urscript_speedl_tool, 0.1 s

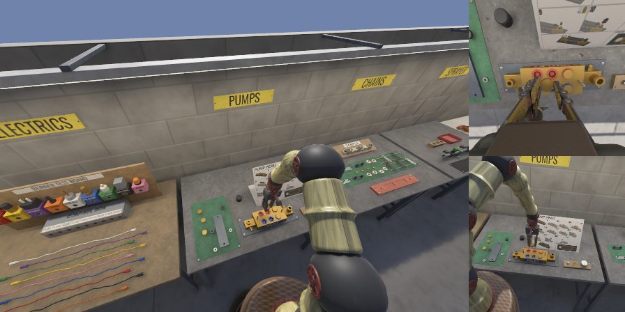R 211 906 493, -1 100 0, 96 1 29, 30. Base. Camera 1058, 0 69 72, 100 0 0

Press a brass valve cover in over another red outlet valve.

speedl(in_tool([0.008, 0.023, 0.157, 0.00, 0.00, 0.00]), a=5)
rq_move(255)
set_base([0.000, 0.000, 0.00])
